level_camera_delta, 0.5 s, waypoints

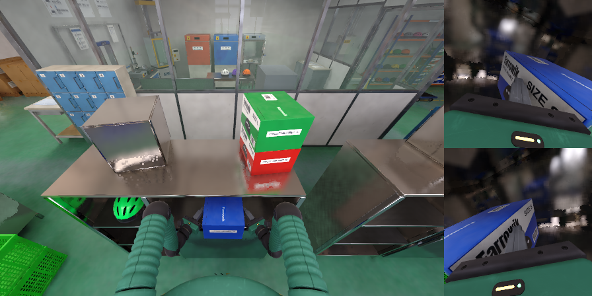R 140 908 444, -47 18 87, 88 10 46, 0. L -121 907 447, 47 19 86, 88 -8 -47, 0. Base. Head 0 41. Camera 1946, 0 66 75, 100 0 0

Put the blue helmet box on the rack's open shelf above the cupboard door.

R488506531503496502501 L510506531503503498500 B500500500
